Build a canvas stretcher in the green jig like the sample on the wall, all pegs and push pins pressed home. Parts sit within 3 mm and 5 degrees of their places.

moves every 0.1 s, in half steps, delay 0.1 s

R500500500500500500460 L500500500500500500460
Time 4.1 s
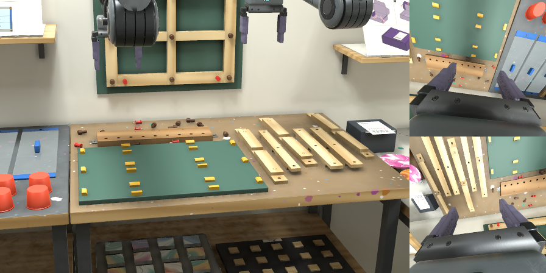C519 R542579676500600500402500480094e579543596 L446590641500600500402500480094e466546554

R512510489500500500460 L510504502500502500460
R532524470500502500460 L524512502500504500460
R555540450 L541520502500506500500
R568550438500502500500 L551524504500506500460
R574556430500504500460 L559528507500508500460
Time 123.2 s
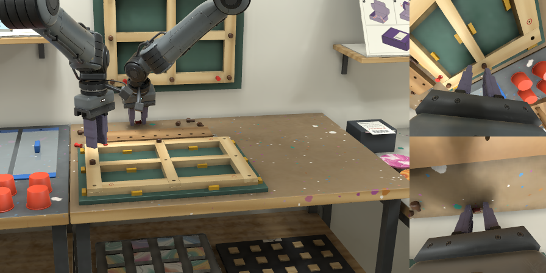C519 R451649708491590542404504472024e520543655 L436632612501600500448500415027e422534533

R500502500500500500497
hold
R500500500500500500497
hold
R500500500500500500497
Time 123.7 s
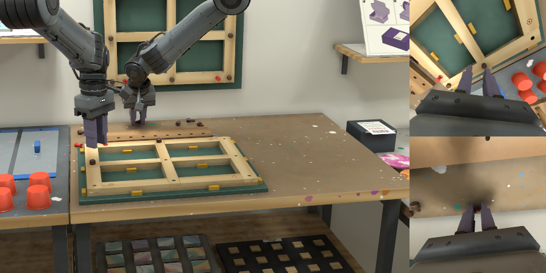C519 R451649708491590542404504472019e520543655 L436632612501600500448500415027e422534533

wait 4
R502476490e528502503
R509456478500504500500
R535462470497522500500
R555476465497542500500
R572494465499558499500
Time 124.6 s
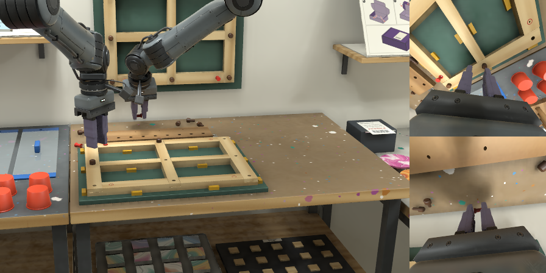C519 R454642703494591542402504478019e528544654 L436632612501600500448500415027e422534533

R574508468501562499500
R553520477501544499500
R529528489501522499500
R510530499501510499500
R501528499
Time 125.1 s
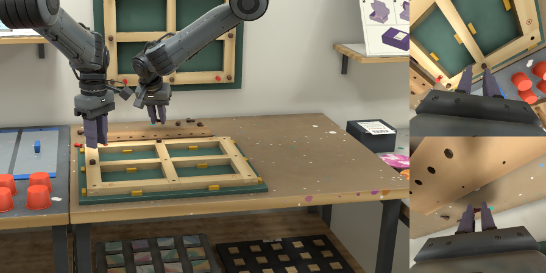C519 R469645696512591541402504520019e529545646 L436632612501600500448500415027e422534533

R500518500
hold
hold
hold
R499500499500500500510
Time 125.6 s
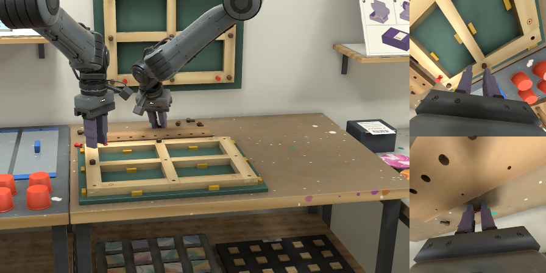C519 R469649696513590541402504522019e526545646 L436632612500600500448500415027e422534533

hold
R500500500
hold
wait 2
R499496499500498500500
R496478493499496499500
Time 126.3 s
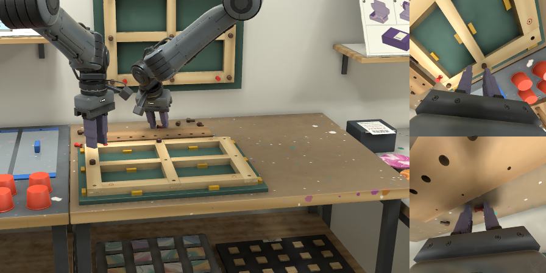C519 R469649696513590541403504522029e526545646 L436632612501600500448500415027e422534533

R495462486496488496488e537500509
R492462488486462488500
R493470498478436480500
R491476508475420477500
R490482510474416478500
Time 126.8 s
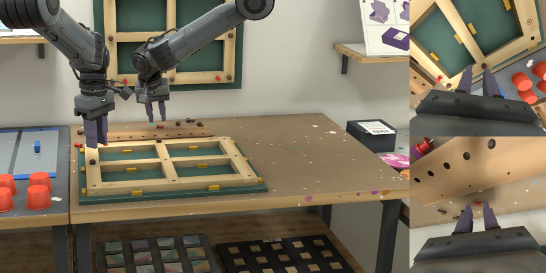C519 R468641694510593535401514493019e534545649 L436632612501600500448500415027e422534533

R491486508474416481500
R491490508476414484500
R494494508476412487500
R491498508476416490500
R493508507482430492500
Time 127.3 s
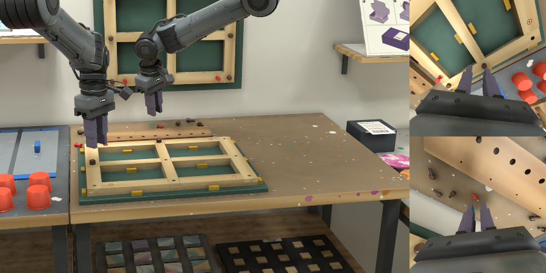C519 R465637697505598519442518421017e538543655 L436632612501600500448500415027e422534533

R494516503486448497500
R499514501493472498500
hold
hold
hold
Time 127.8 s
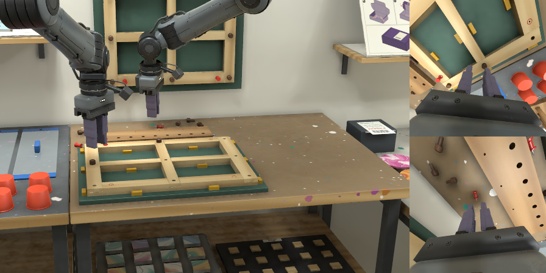C519 R464639698503599510479510403017e534542660 L436632612500600500448500415027e422534533

R498516504500500500500
R494532508500498500500
R493534507
R497532506
R500530503
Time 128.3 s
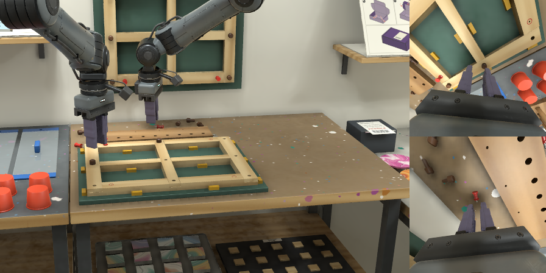C519 R463646699503599510480510403017e530542662 L436632612500600500448500415027e422534533

R500524503500498500484
R499512501
hold
hold
hold
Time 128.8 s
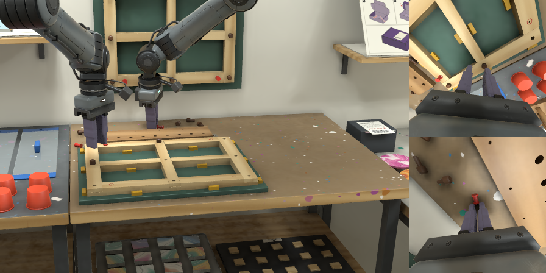C519 R463650700502599510481510402003e526541663 L436632612500600500448500415027e422534533

hold
hold
hold
R500472497499504501500 L515498519513500493500
R500444489499512501500 L532494542529500484500
R505438473497540506500 L547492561543500476500
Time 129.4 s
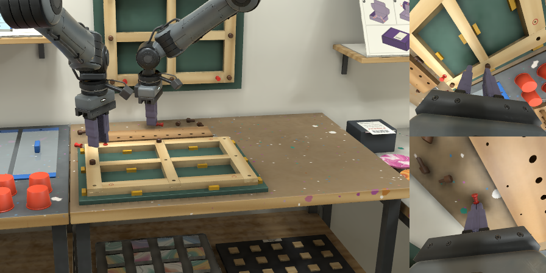C519 R463645699502600510478510403001e528541662 L438632615504600507448508415027e424534532

R505444456494570508500 L552488572552500470500
R510454449494586508500 L553486576556502466500e523498501
R510462449493592507500 L551482576560500465500e498506510
R508468451491592505500 L542478573562500463500e488512520
R510472449491592505500 L535478566559500463500e481520532
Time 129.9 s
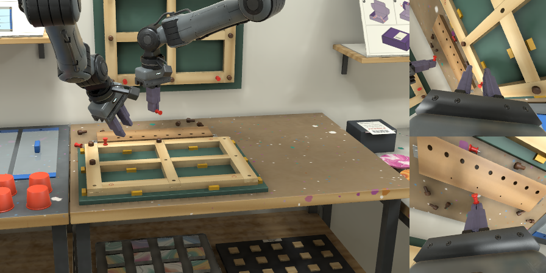C519 R465632687500600503420502440001e537545643 L452628634532579553459562433027e433533531

R508474451490592504500 L521476560559500463500
R510474449490592501500 L511476553560502465500
R504472449490590501500 L502476551560502465500
R500474448490586498500 L503476552556500466500
R488480453492570497500 L505482548539498477500
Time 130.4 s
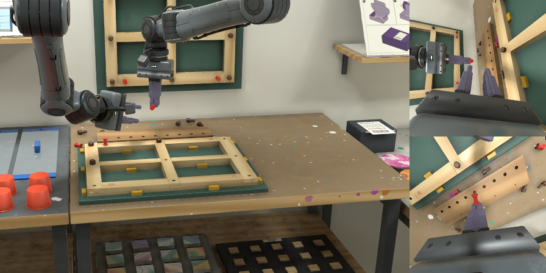C519 R467625673496600495403497523001e537545623 L456622649551525582487597478027e425540546

R481486460493550498500 L508492540522500488500
R486492474497526500500 L508498520509500495500
R496498490499508499500
hold
R499500501 L499500501
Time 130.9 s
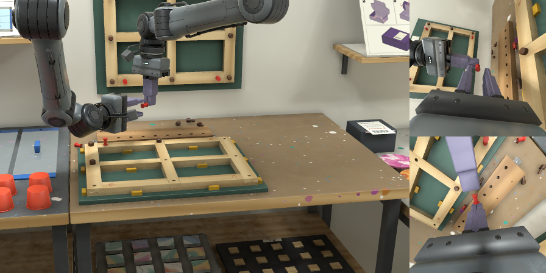C519 R464622666496600492415500553001e536544618 L458620656552508585496600493027e421545561

hold
hold
L510502516
L518504530
L520502533
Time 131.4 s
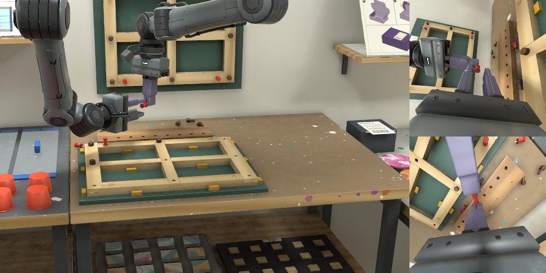C519 R464622666496600492415500552001e535544618 L459620658552509585495600493027e421545562

L516502523500502500473
L508502512
hold
hold
hold
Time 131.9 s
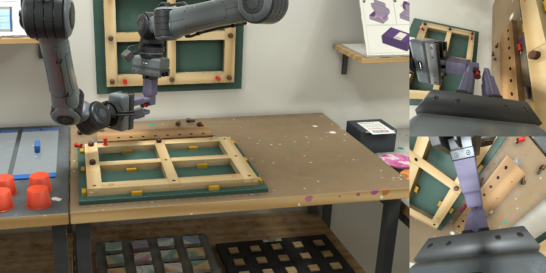C519 R464622666496600492415500552001e535544618 L462621663553509585495600493016e422546567

hold
hold
hold
R500500500500500500520
hold
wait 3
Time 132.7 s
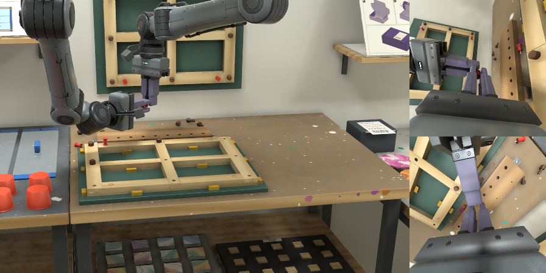C519 R464622666496600492415500552019e535544618 L462621663553509585495600493012e422546567

hold
R500490500 L496500496
R501470501 L490498484
R508470509501494501500 L487502466493500504500
R521492522501482501500 L490510443478500512500
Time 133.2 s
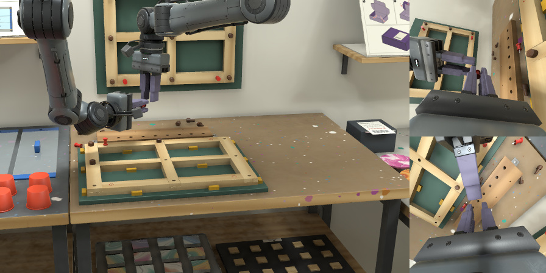C519 R464618667496600493414500551021e537544618 L461621660553509584495600492012e422545566

R536514535503470500500 L492514419464500520500
R547524549506458500500 L490518396453498529500
R554528559506450500500 L486520384448498533500
R559528562504446502500 L484518379445500533500
R558528564504446502500 L482518379444500534500
